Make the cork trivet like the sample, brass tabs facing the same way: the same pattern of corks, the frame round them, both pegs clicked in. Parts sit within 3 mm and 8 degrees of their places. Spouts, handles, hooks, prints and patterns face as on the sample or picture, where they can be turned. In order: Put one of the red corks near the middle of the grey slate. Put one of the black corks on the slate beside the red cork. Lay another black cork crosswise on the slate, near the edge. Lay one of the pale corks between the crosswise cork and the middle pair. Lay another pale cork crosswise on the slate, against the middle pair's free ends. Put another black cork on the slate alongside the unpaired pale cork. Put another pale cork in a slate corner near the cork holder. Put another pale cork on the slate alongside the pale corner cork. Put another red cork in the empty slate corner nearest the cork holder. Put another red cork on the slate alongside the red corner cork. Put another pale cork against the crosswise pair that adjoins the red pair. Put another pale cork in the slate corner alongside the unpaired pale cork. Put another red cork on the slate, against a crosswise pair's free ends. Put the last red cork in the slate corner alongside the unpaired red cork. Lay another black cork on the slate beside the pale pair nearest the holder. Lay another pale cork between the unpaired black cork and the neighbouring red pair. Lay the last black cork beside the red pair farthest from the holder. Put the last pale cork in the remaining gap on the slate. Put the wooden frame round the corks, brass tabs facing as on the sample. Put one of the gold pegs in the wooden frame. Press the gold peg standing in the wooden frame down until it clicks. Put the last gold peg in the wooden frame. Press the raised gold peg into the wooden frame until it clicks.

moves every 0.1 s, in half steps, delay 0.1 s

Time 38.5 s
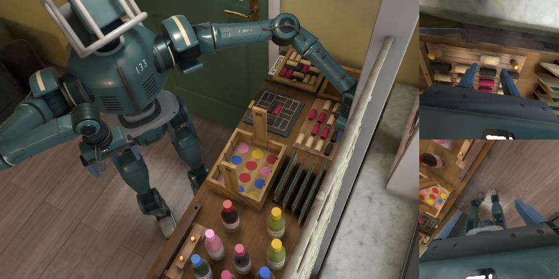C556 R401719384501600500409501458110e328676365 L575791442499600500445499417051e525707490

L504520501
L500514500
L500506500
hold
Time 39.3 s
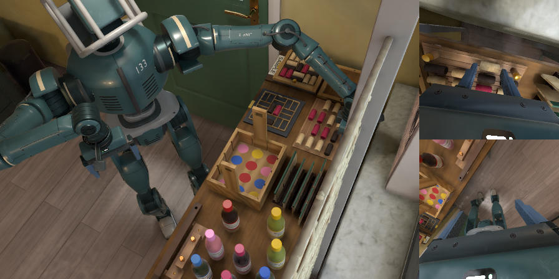C556 R401719384501600500409501458110e328676365 L577795441501600500451500413051e526709486

L500514498
L500512500
L500510500
hold
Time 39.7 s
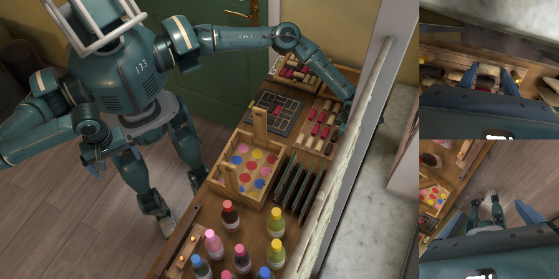C556 R401719384501600500409501458110e328676365 L577798441500600500451500413051e525710485

hold
L500500500500500500489
hold
hold
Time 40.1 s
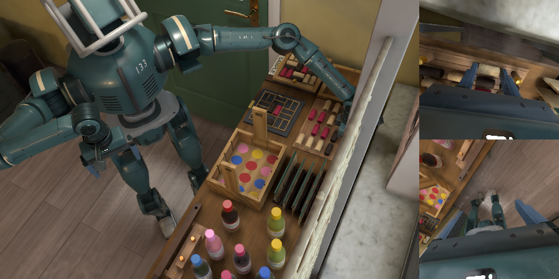C556 R401719384501600500409501458110e328676365 L577798441500600500451500413045e525710485

hold
hold
L500496500500500500493
L500488500500500500504
L500474500
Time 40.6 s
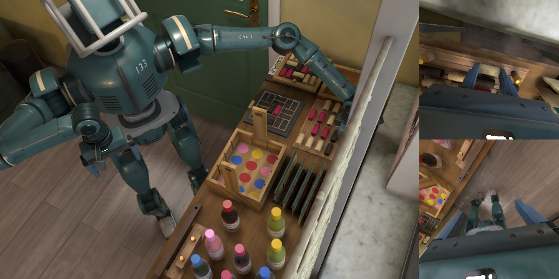C556 R401719384501600500409501458110e328676365 L577797441500600500451500413044e525710485

L498462500500502500500
L493462503500510500500
L486468508502518502500
L473482514502526502500
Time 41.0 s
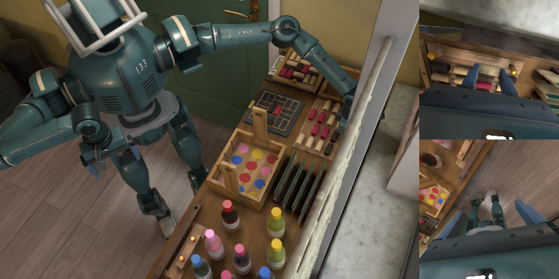C556 R400719384501600500409501458110e328676365 L576790442500600500447500415044e525707489

L460494520501534504500
L451498528501536504500
L446500531501536504500
L444500531499536504500
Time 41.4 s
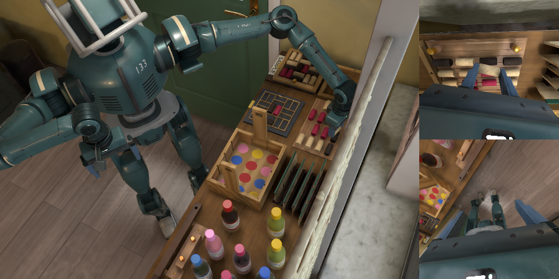C556 R401719384501600500409501458110e328676365 L565789447499600501425500434044e524705502

L444500529499536504500
L444500529501538504500
L444500531501538504500
L442500533499536504500
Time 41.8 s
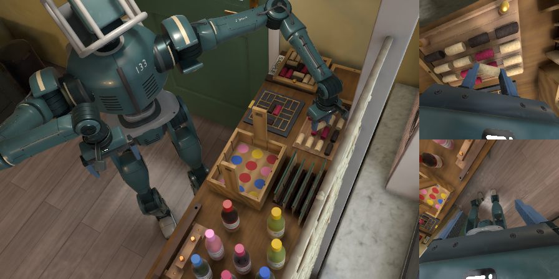C556 R401719384501600500409501458110e328676365 L552788454497600502409498458044e520706513

L442500531499536504500
L444500531499536504500
L444500531501536504500e476508543
L444500531501536504500e474512542
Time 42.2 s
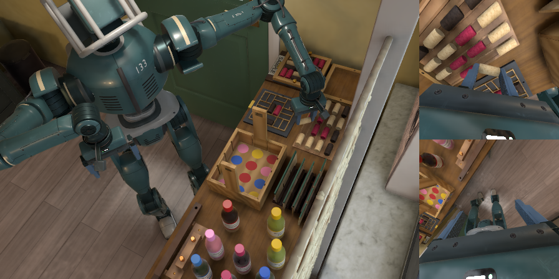C556 R401719384501600500409501458110e328676365 L541789460496600502402497482044e516706521

L444500529499536504500
L444500529499536504500
L444500531499538504500
L444500531499538506500
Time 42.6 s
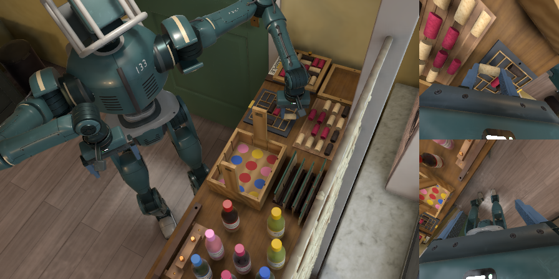C556 R401719384501600500409501458110e328676365 L527789467495600503401495514044e509707532

L444500531499536506500
L449500528499536504500
L455500525499536504500
L469502517499530504500e482502519
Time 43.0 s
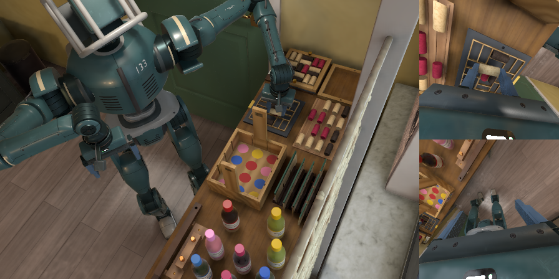C556 R400719384501600500409501458110e328676365 L515789473493600504409492541044e503706539

L482506511499522504500
L491512505
L496516501
L500512500500500500500
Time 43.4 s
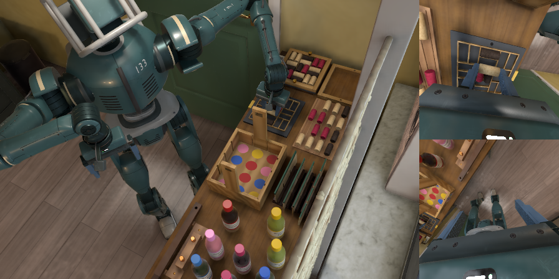C556 R401719384501600500409501458110e328676365 L512791474492600504414491550044e503706539

L502506500
hold
L500502500
hold
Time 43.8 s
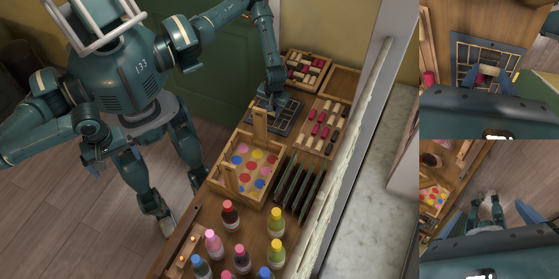C556 R401719384501600500409501458110e328676365 L513792474492600504414491550044e503706539

L500500500
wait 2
L500508500500502500500
L498514498
L500518498
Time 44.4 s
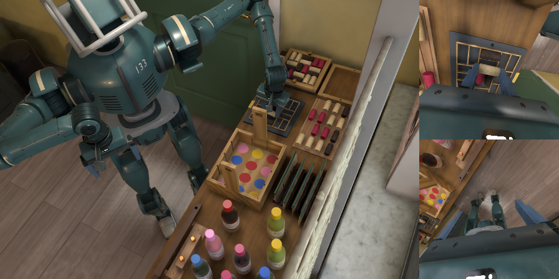C556 R400719384501600500409501458110e328676365 L512793474492600504414491551044e504706538

L500518500
L500514500
L502510498
L502508498
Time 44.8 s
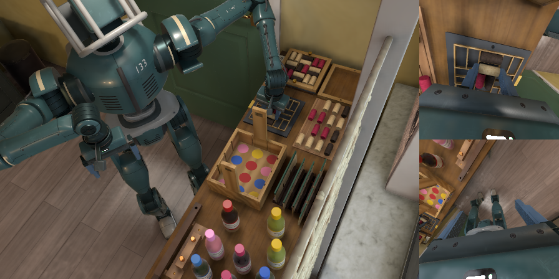C556 R401719384501600500409501458110e328676365 L512796474492600504414491551044e506706536

L500506500
L500504502
L500504500500500500510
L500502500500500500507
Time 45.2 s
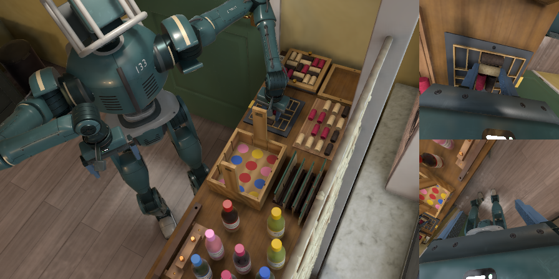C556 R401719384501600500409501458110e328676365 L513798474492600504414491551044e506706536

hold
hold
L498498500
L498494500
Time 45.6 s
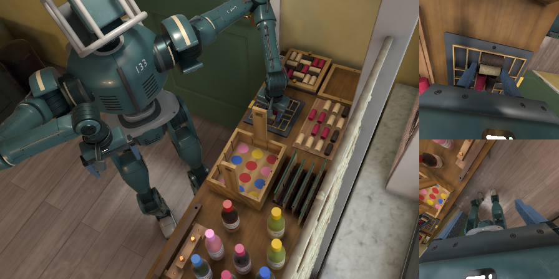C556 R401719384501600500409501458110e328676365 L513798474492600504414491551053e506706536

L500488500
L502476498500498500500
L504466499500494500500
L515470496500482498500e490506508
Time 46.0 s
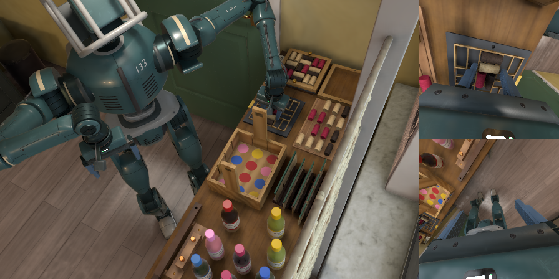C556 R401719384501600500409501458110e328676365 L513794473492600504414491550051e504706538

L526482492500470498500e498508502
L541492489502464498500e508510491
L553498487502462498500
L557502486502462498500
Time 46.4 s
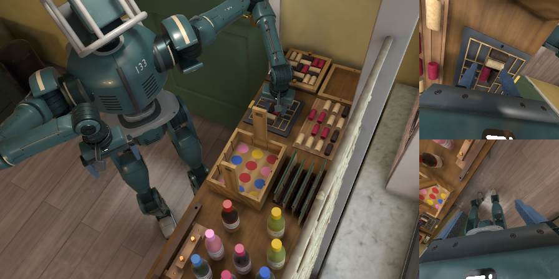C556 R400719384501600500409501458110e328676365 L518790472492600504406492532051e504707537

L557502486501462496500
L560500484501462496500
L560500484501462496500
L560500484501462496500
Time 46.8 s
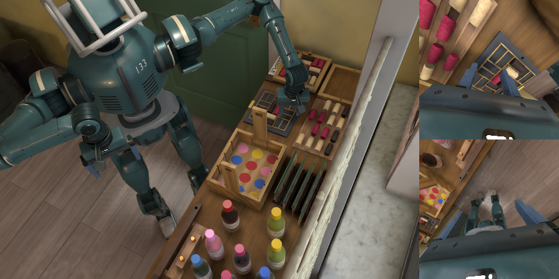C556 R400719384501600500409501458110e328676365 L533790469493600502400493499051e510707531

L559500486503462496500
L559500486503462496500
L557500486501462496500
L559500486501462496500
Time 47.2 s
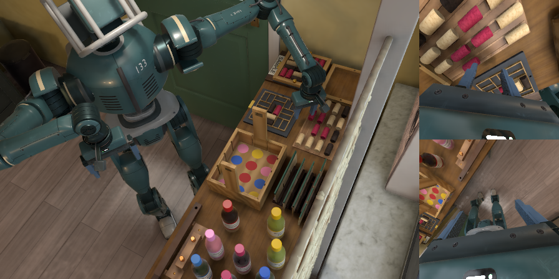C556 R401719384501600500409501458110e328676365 L546790466494600502405495470051e515706524

L559500486501462496500
L559500486501462494500
L559500486501462494500
L559500486501462496500
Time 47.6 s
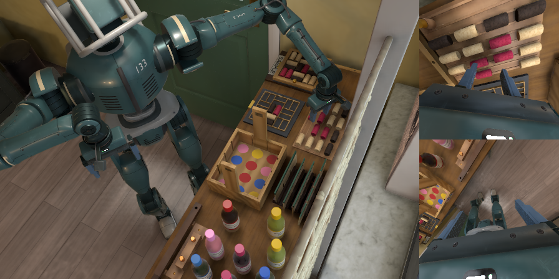C556 R401719384501600500409501458110e328676365 L560790463496600501418497443051e519706515

L557502486501462496500
L555502487501462494500
L551500488499464494500
L538502490499470494500
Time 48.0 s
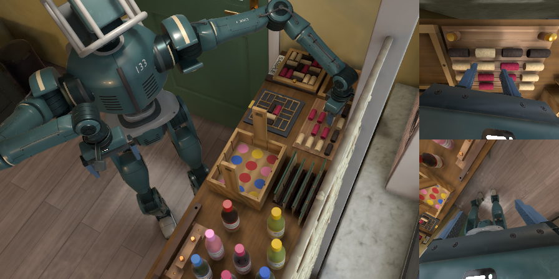C556 R401719384501600500409501458110e328676365 L571790460498600501435499424051e522705507

L523508494501476496500
L511514498500486498500
L502518500
L500514500
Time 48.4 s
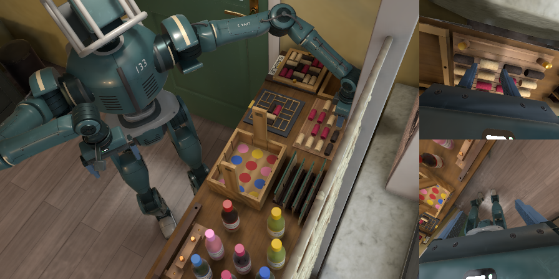C556 R401719384501600500409501458110e328676365 L577793459500600500450500413051e524706501

L500508500500500500500
hold
L500500500
hold
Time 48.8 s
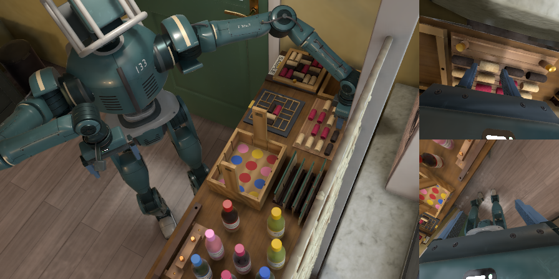C556 R401719384501600500409501458110e328676365 L577794459500600500450500413051e524706501

hold
L500504500500498500500
L498510500
L498514500
L500516500
L500514500
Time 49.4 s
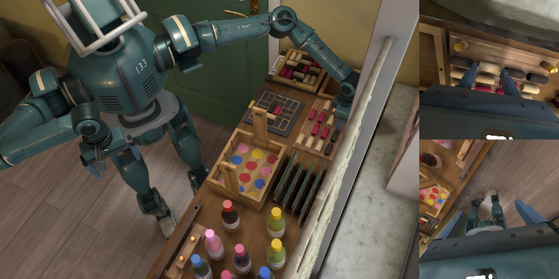C556 R401719384501600500409501458110e328676365 L576796459500600500451500413051e524707500

L500510500
L500506500
L500504500
hold
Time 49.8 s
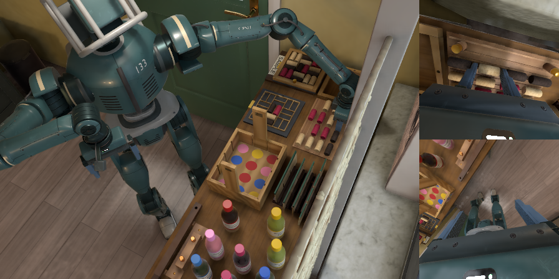C556 R401719384501600500409501458110e328676365 L576798459500600500451500413051e524708499

hold
L500500500500498500489
hold
hold
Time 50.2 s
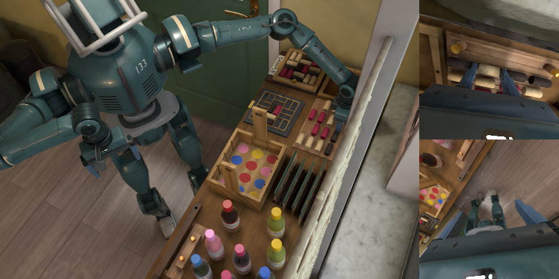C556 R401719384501600500409501458110e328676365 L576799459500600500452500412045e524708499

hold
L500498500500500500493
L500494500
L500488500
L500474500
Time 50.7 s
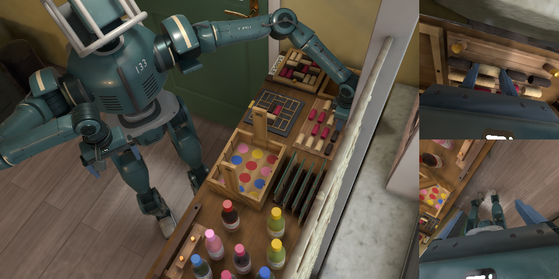C556 R401719384501600500409501458110e328676365 L577797459500600500452500412044e524707499

L498462500500502500500
L493462503500510500500
L486468508500520502500
L475480514502528502500
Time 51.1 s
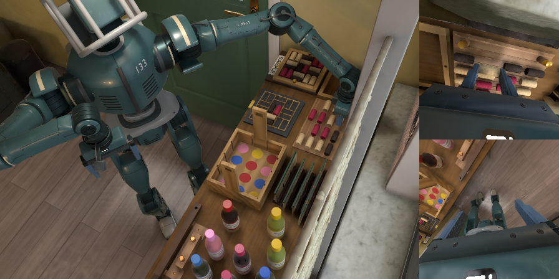C556 R400719384501600500409501458110e328676365 L575790460500600500447500415044e523706503

L466492521502534502500
L459498525501536504500
L455500527501536504500
L452500528499536504500
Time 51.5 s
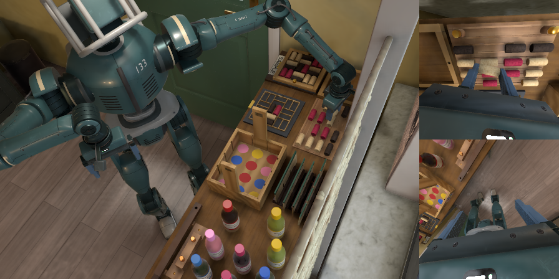C556 R401719384501600500409501458110e328676365 L568788464499600501427500432044e520705512

L452500528499538504500
L452500528501538504500e474506546
L451500528501536504500e474510546
L452500528499536504500
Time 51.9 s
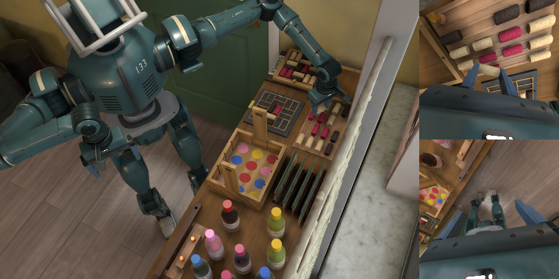C556 R401719384501600500409501458110e328676365 L555788471498600502409499458044e514707525

L452500528499536504500
L452500528499536504500
L452500528501536504500
L452500528501536504500
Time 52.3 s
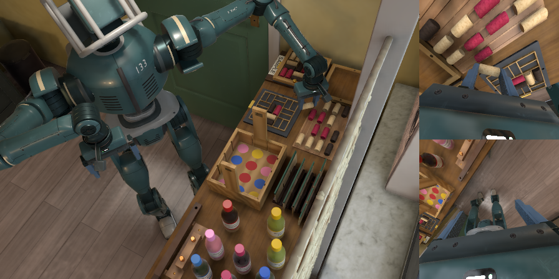C556 R401719384501600500409501458110e328676365 L546788476496600502402497482044e509707532

L452500528499538504500
L452500528499538504500
L454500529499536506500e468502533
L452500528499536506500
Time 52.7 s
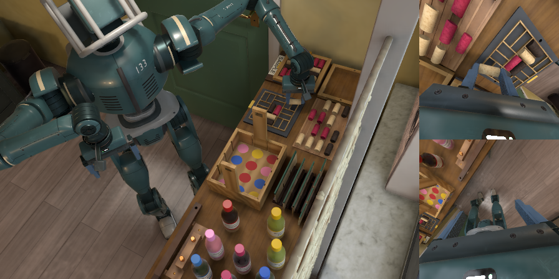C556 R400719384501600500409501458110e328676365 L534788483495600503401494514044e501706541

L452500528499536504500
L457498527499536504500
L464500522497536506500
L473504516499530504500
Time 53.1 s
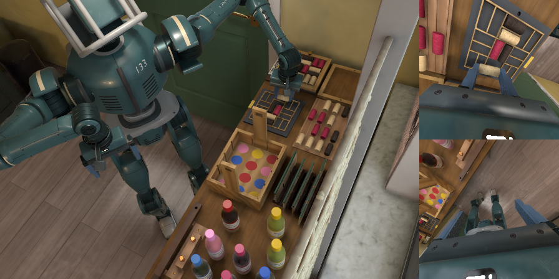C556 R400719384501600500409501458110e328676365 L524788488493600504409492541044e494704547

L484506509500522502500
L493512505500512502500
L498516502e504506499
L500512500e504506499
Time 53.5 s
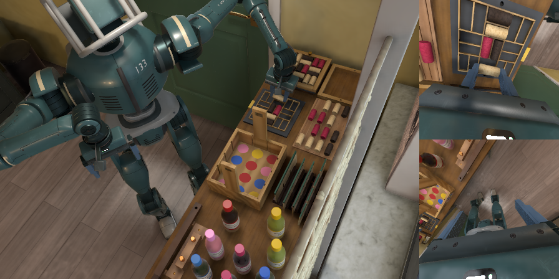C556 R400719384501600500409501458110e328676365 L522791490493600504414491551044e494703547

L500506500e498504498
hold
hold
hold
hold
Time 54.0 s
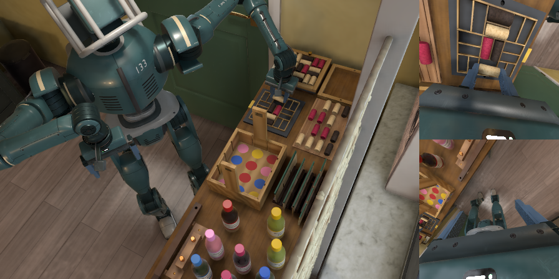C556 R401719384501600500409501458110e328676365 L522792490493600504414491551044e494704547

hold
L498510500
L498518500
L500520500
L500518500
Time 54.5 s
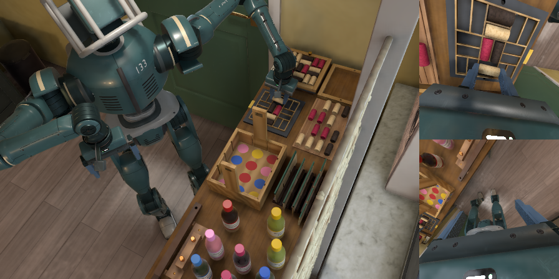C556 R401719384501600500409501458110e328676365 L522795489492600504414491551044e495704546

L500514500
L502510498
L502508500
L500508500
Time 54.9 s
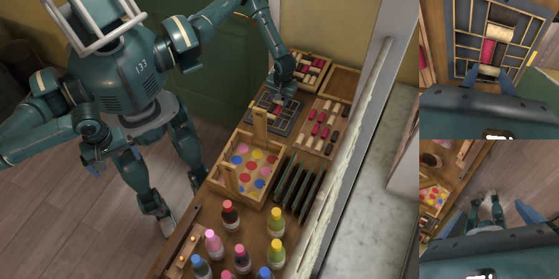C556 R401719384501600500409501458110e328676365 L522797489492600504414491551044e496704545

hold
L500502500500500500510
L500502500500500500507
hold
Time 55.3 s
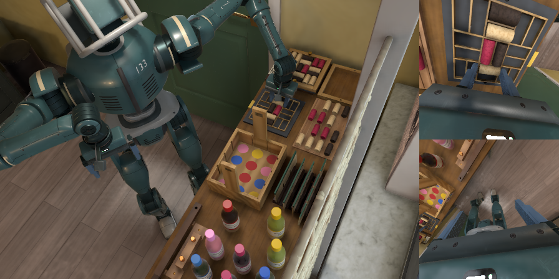C556 R401719384501600500409501458110e328676365 L522798489492600504414491551054e497704544

hold
L500498500
L500494500
L500488500
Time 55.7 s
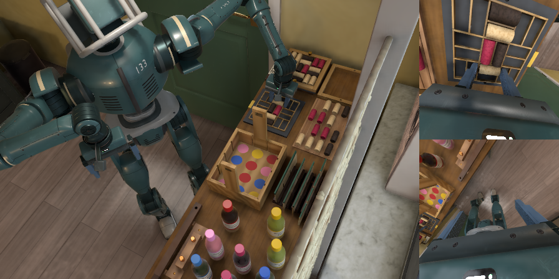C556 R401719384501600500409501458110e328676365 L522798489492600504414491551051e497704545

L500474498500498500500
L501466496500492500500e486502512
L508470487500482498500
L517480474500472498500
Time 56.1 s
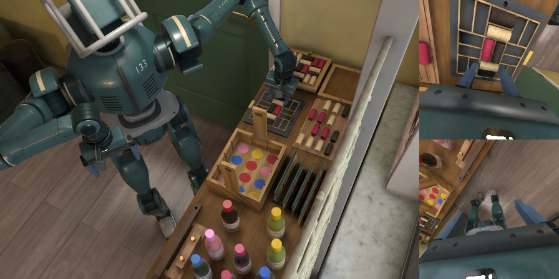C556 R400719384501600500409501458110e328676365 L522792489493600504412492547051e495704546

L525492460502466498500
L533498451502462498500
L534500447502462498500
L534502447501462496500e538512458
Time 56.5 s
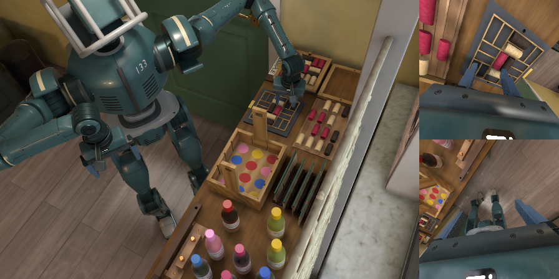C556 R401719384501600500409501458110e328676365 L528790480492600503403492521051e501705541

L534502445501462496500
L536500445501462496500
L536500445501462496500
L536500445501462496500
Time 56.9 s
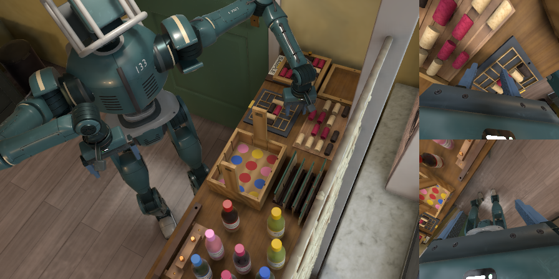C556 R401719384501600500409501458110e328676365 L537790467493600502401494489051e512706528

L536502445501462496500
L536502445501462496500
L535500447501462496500
L534500445501462496500
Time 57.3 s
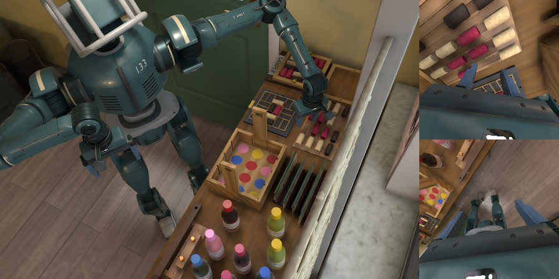C556 R401719384501600500409501458110e328676365 L546790455495600501408496460051e519706516

L534500445499462496500
L536500445499462496500
L535502447501462496500
L535502447501462496500
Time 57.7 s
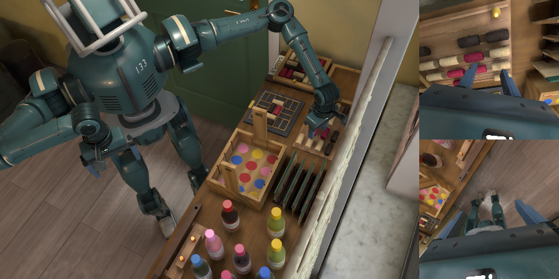C556 R401719384501600500409501458110e328676365 L554790443497600500424498435051e523705503

L533500449499462494500
L530500454499462494500e509496449
L522504469501468496500
L514508480501476496500
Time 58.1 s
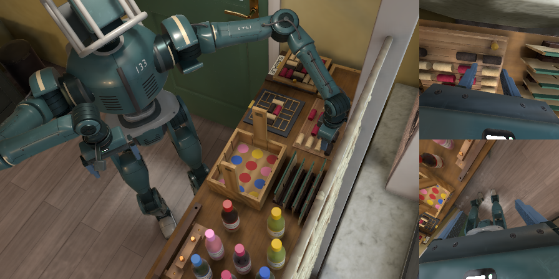C556 R401719384501600500409501458110e328676365 L560790434499600500443499418051e525705494

L508516491500486498500
L502518498
L500514502
L500506500
